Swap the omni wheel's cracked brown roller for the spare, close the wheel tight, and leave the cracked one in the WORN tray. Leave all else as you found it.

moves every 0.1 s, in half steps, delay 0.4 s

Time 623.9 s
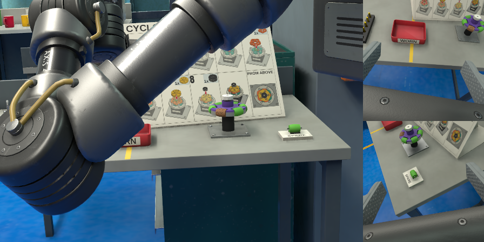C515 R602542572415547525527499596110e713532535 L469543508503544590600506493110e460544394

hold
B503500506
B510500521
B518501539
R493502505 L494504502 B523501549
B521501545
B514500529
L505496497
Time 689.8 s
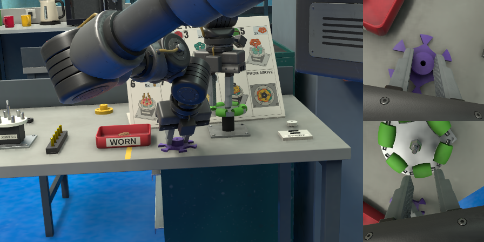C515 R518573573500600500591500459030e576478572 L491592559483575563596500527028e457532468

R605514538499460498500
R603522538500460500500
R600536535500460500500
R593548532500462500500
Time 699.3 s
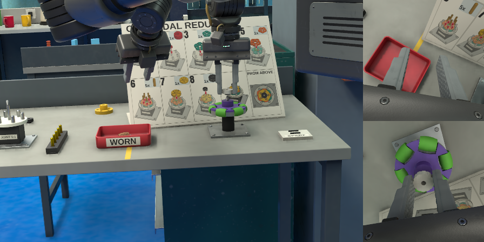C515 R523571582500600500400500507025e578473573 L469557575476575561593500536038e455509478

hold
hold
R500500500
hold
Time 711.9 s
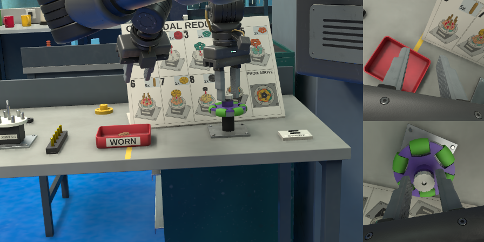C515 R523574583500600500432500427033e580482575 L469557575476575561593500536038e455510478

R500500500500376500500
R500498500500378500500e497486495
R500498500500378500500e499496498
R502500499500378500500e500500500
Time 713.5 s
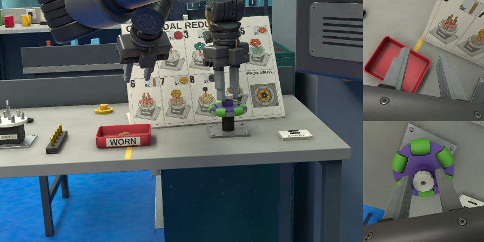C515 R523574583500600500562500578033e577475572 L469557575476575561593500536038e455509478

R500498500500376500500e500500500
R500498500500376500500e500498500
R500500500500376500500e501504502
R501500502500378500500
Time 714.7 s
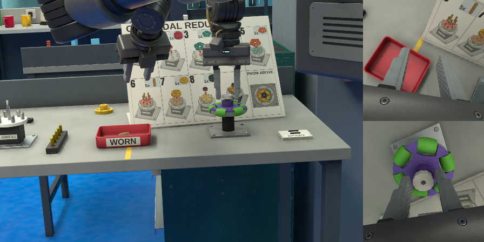C515 R523574582500600500400500507033e576471571 L469557575476575561593500536038e455509478

hold
hold
R500500500500524500500
R500500500500566500500
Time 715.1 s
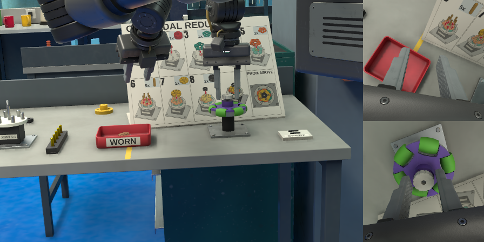C515 R523574583500600500400500508026e576471571 L469557575476575561593500536038e455509478

R500500500500604500500
R500500500500620500500
R500500500500622500500
R500500500500624500500
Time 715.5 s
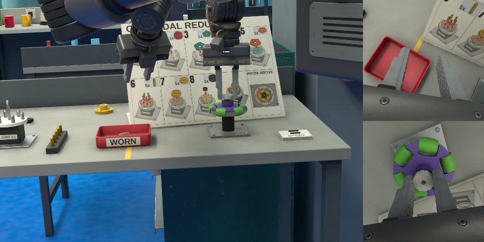C515 R523574583500600500401500517025e576472571 L469557575476575561593500536038e455509478

R500500500500624500500
R500500500500624500500
R500500500500624500500
R500500500500624500500e505518507
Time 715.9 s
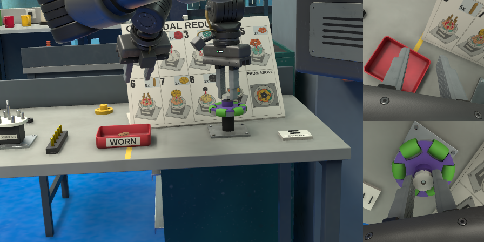C515 R523574583500600500440500580025e578478574 L469557575476575561593500536038e455509478

R500500500500624500500e501508502
R500500500500624500500e499500498
R500500500500624500500e500496500
R500500500500624500500
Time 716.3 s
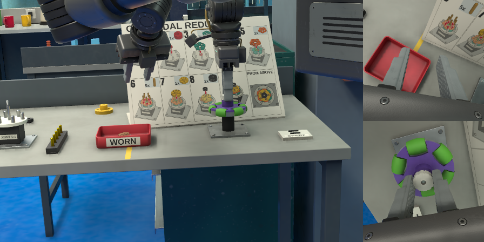C515 R523574582500600500517500599025e579483575 L469557575476575561593500536038e455509478

R500500500500622500500e502502503
R500500500500622500500e500496500
R500500500502624499500e498494501
R500500500502624499500e501498502
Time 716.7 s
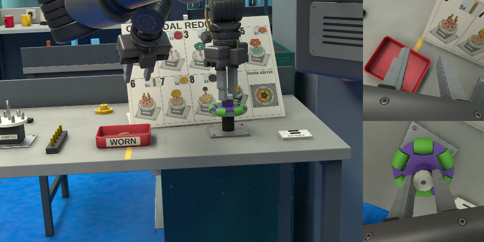C515 R523574582500600500583500555025e579483575 L469557575476575561593500536038e455509478

R500500500502622499500e501498502
R500500500500622500500
R500500500500624500500e500500500
R500500500500624500500e500498500
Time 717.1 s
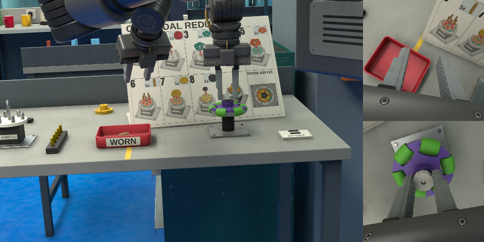C515 R523574582500600500597500478025e580483575 L469557575476575561593500536038e455509478

R500500500500624500500e496496498
R500500500500624500500e500502500
R500500500500624500500e501496502
R500500500500624500500e498504497
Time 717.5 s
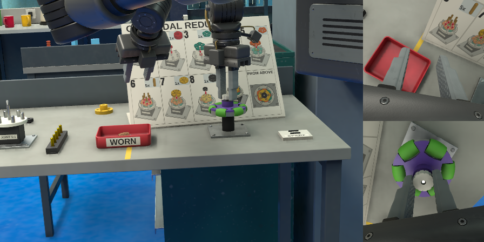C515 R523574582500600500552500414025e580483575 L469557575476575561593500536038e455509478

R502500499500624500500e501498502
R502500499500622500500
R502500499500600500500
R502500499500558500500
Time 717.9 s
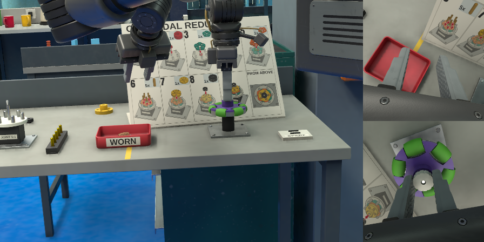C515 R523574583500600500474500404025e580483575 L469558575476575561593500536038e455510478

hold
hold
hold
R500500500500500500510
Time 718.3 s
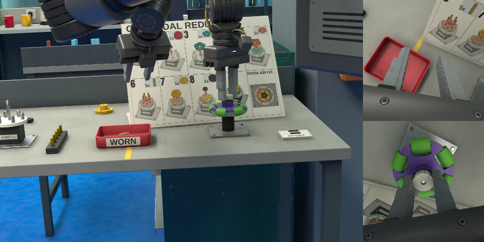C515 R523574583500600500417500445025e580485576 L469557575476575561593500536038e455509478

R500500500500500500508
hold
hold
R500498500500474500500
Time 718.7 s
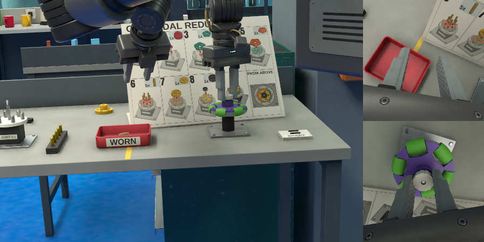C515 R523574583500600500415500448029e580486576 L469557575476575561593500536038e455509478

R500498500500432500500
R500498500500396500500
R502500499500380500500e491468491
R500500500500376500500
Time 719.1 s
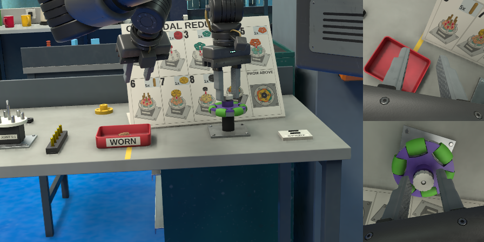C515 R523574583500600500417500444035e580485576 L469557575476575561593500536038e455509478

R500498500500376500500
R500500497500376500500
R500500500500376500500
R500500500500376500500
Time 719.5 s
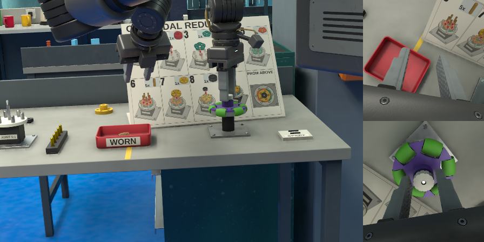C515 R523574583500600500474500403033e579480575 L469557575476575561593500536038e455508478

R501498502500378500500e494482492
R500498500500378500500e500490497
R502500499500378500500e504502502
R500498500500376500500e501504502
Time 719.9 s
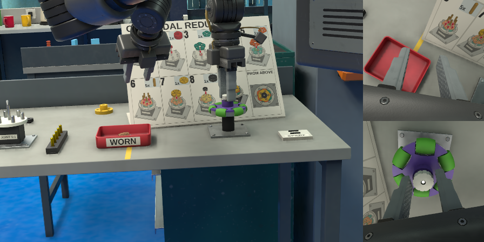C515 R523574583500600500553500415033e577476573 L469557575476575561593500536038e455508478

R500500500500376500500
R500500500500376500500e499496498
R499500498500376500500e500500500
R502500499500378500500e501504502
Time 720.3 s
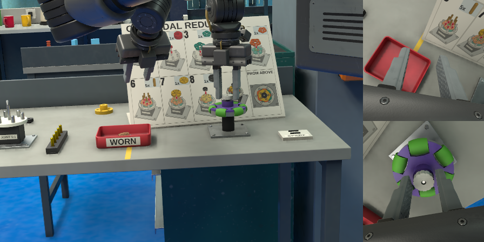C515 R523574583500600500598500479033e577475573 L469557575476575561593500536038e455509478

R500500500500376500500e500500500
R501500502500376500500e500500500
R500500500500376500500e500500500
R500500500500378500500e500500500
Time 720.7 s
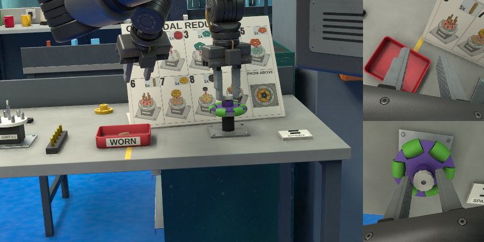C515 R523574582500600500583500556033e577475573 L469557575476575561593500536038e455509478

R499498498500376500500e500500500
R500498500500376500500e500500500
R502500499500376500500e500498500
R502500499500376500500e500498500
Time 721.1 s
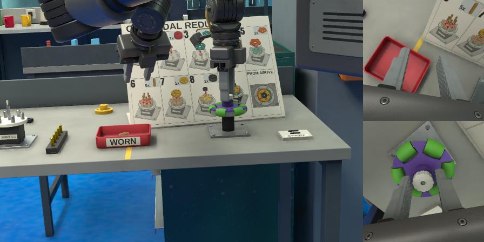C515 R523574583500600500517500599033e577475572 L469557575476575561593500536038e455509478

R500500500499378498500e500500500
R500500500499378498500
R500500500499378498500
R500498500500400500500
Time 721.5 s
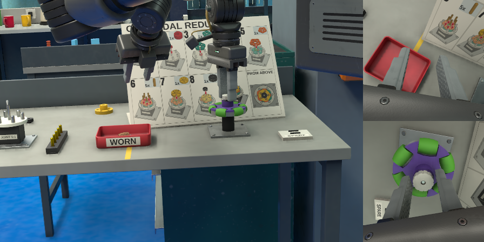C515 R523574582500600501440500580033e577474573 L469557575476575561593500536038e455509478

R502498499500442500500
hold
hold
hold
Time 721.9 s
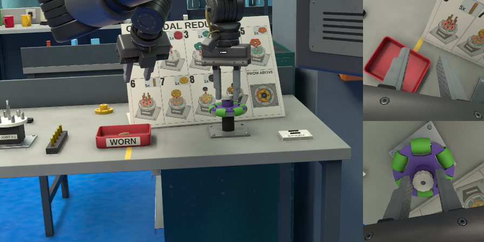C515 R523574583501600500401501516033e576472571 L469557575476575561593500536038e455509478

R500500500500502500484
R500500500
hold
hold
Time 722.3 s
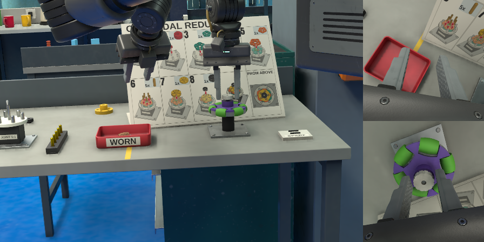C515 R523574582500600500400500507033e576471571 L469557575476575561593500536038e455509478

hold
hold
R500500500500506500500
R500500500500544500500
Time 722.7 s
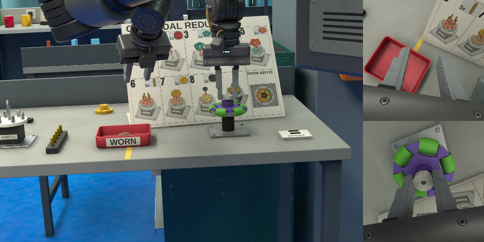C515 R523574582500600500400500508025e576471571 L469557575476575561593500536038e455509478

R500500500500588500500
R500500500500616500500
R500500500500622500500
R500500500501624502500
R500500500501624502500
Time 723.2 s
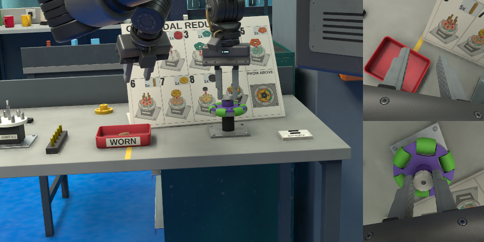C515 R523574582500600500406500533025e576473572 L469557575476575561593500536038e455509478

R500500500501622502500
R500500500501624502500
R500500500501622502500
R500500500501622502500e506512505
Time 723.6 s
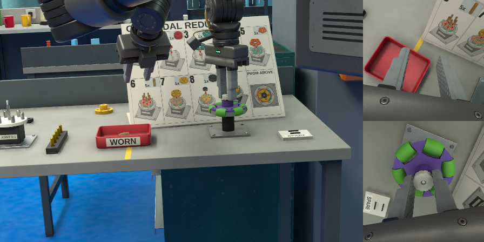C515 R523574582501600500458500591025e578479574 L469557575476575561593500536038e455509478

R500500500500624500500e500500500
R500500500500624500500
R500500500500624500500e501500502
R500500500500624500500e500496500
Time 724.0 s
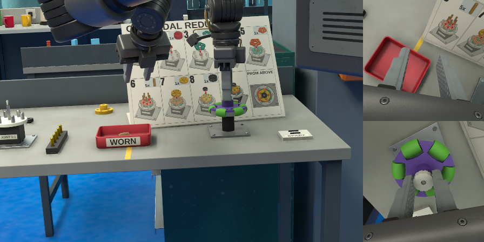C515 R523574583500600500537500593025e579483575 L469557575476575561593500536038e455509478

R500500500502622499500e496496498
R500500500502622499500e498500501
R500500500502624499500e498500501
R500500500500622500500e500500500
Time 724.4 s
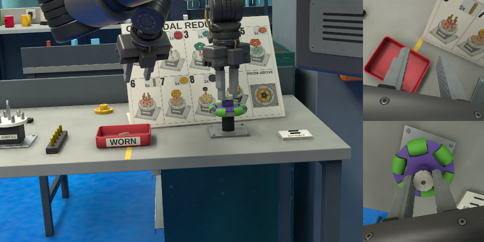C515 R523574583500600500593500537025e579483575 L469557575476575561593500536038e455509478

R500500500500624500500e500500500
R500500500500624500500e501506502
R500500500500624500500e500502500
R500500500500624500500e499498498
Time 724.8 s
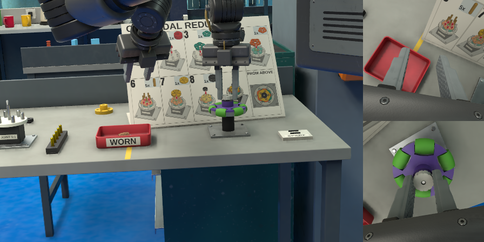C515 R523574583500600500591500459025e579483575 L469557575476575561593500536038e455509478

R500500500500624500500e499498498
R500500500500624500500e500500500
R500500500500624500500e500498500
R500500500500624500500
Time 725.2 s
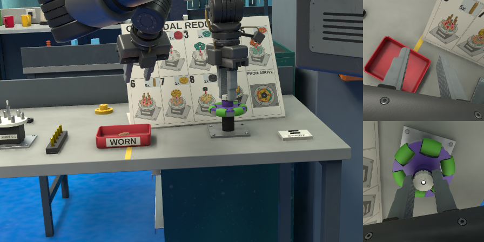C515 R523574583500600500533500406025e579483575 L469557575476575561593500536038e455509478

R500500500500622500500e501502502
R500500500500618500500
R500500500500578500500
R500500500500536500500
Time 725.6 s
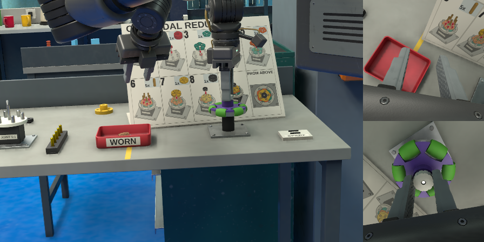C515 R523574582500600500455500411025e580484575 L469557575476575561593500536038e455509478

hold
hold
R500500500500500500510
R500500500502500499508
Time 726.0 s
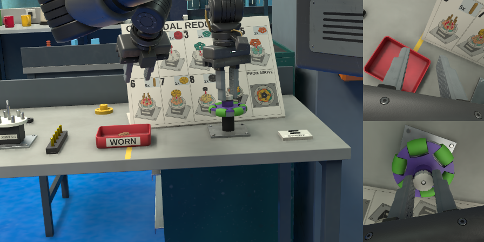C515 R523574582500600500415500447025e580485576 L469557575476575561593500536038e455509478

hold
hold
R500500500500492500500
R500500500500454500500e498484501
R500500500500412500500
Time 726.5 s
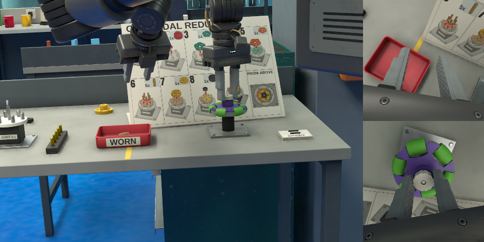C515 R523574583500600500415500448035e580485575 L469557575476575561593500536038e455509478

R502500499500386500500
R502500499499378498500e491472491
R500498500500376500500
R500498500500374500500
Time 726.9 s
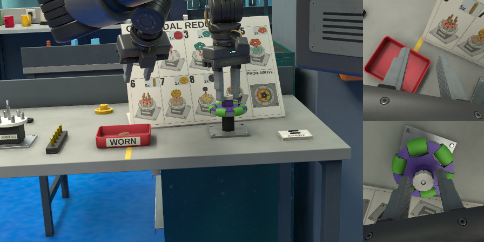C515 R523574583500600500425500434033e579483575 L469557575476575561593500536038e455509478

R500500500500376500500e493468490
R502500499500376500500e490478490
R500498500500376500500e497486495
R500498500500376500500e500498500
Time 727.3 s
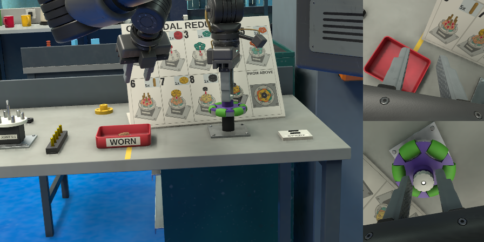C515 R522574583500600500495500400033e578478574 L469557575476575561593500536038e455509478

R500500500500376500500e500500500
R500500500500376500500e501504502
R502500499500376500500e501504502
R500500500500376500500
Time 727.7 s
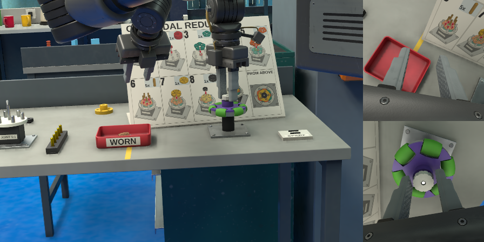C515 R523574582500600500569500428033e577475573 L469557575476575561593500536038e455509478

R502500499500376500500e500498500
R500498500500376500500e501504502
R500500500500378500500e501504502
R500500500500374500500e500500500
